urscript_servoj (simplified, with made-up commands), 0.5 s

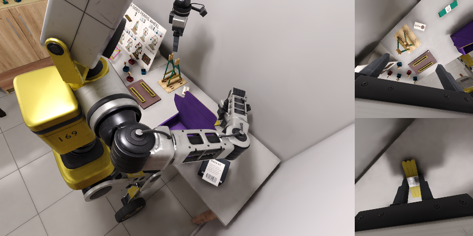R joints 71 22 -91 60 79 -75 60, 542 -154 16, 0 0 -100, -35 -94 0, 24. L joints 100 41 -81 96 99 -104 11, 455 180 302, 0 0 -100, -71 -71 0, 110. Torso joints 339. Base. Camera 3 -394 783, 38 40 -83, 83 -55 11
right: servoj([1.2423, 0.3908, -1.5820, 1.0559, 1.3724, -1.3039, 1.0454])
right: rq_move(198)
left: servoj([1.7392, 0.7112, -1.4218, 1.6674, 1.7268, -1.8118, 0.1985])
left: rq_move(0)
set_torso([0.339])
set_base([0.000, 0.000, 0.0000])

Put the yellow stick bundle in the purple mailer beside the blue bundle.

right: servoj([1.3042, 0.4223, -1.5902, 1.1253, 1.4073, -1.3501, 1.0754])
right: rq_move(210)
left: servoj([1.7370, 0.7121, -1.4230, 1.6691, 1.7252, -1.8093, 0.1986])
set_torso([0.340])
set_base([0.000, 0.000, -0.0001])
